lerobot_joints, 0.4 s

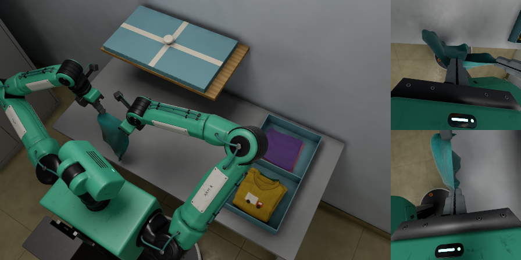R joints 132 16 -97 119 126 -45 6, 345 132 354, -1 53 -85, 100 1 -1, 2. L joints 110 69 -67 132 129 -100 -110, 345 256 367, 3 -25 -97, -5 -97 25, 2. Torso joints 583. Base. Camera -51 -509 1452, 39 32 -86, 52 -85 -8
{"right_j1.pos": 131.7, "right_j2.pos": 16.4, "right_j3.pos": -96.8, "right_j4.pos": 118.6, "right_j5.pos": 125.5, "right_j6.pos": -45.4, "right_j7.pos": 6.2, "right_grip.pos": 2, "left_j1.pos": 110.3, "left_j2.pos": 69.1, "left_j3.pos": -67.1, "left_j4.pos": 131.6, "left_j5.pos": 128.5, "left_j6.pos": -100.1, "left_j7.pos": -109.9, "left_grip.pos": 2, "t1.pos": 583.1, "forward.pos": 0.0, "left.pos": 0.0, "turn_left.pos": 0.0}

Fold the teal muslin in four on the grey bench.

{"right_j1.pos": 131.8, "right_j2.pos": 15.7, "right_j3.pos": -98.4, "right_j4.pos": 118.3, "right_j5.pos": 123.1, "right_j6.pos": -44.7, "right_j7.pos": 6.6, "right_grip.pos": 0, "left_j1.pos": 108.6, "left_j2.pos": 69.8, "left_j3.pos": -67.6, "left_j4.pos": 132.2, "left_j5.pos": 125.0, "left_j6.pos": -98.5, "left_j7.pos": -111.2, "left_grip.pos": 0, "t1.pos": 583.1, "forward.pos": 0.0, "left.pos": 0.0, "turn_left.pos": 0.0}
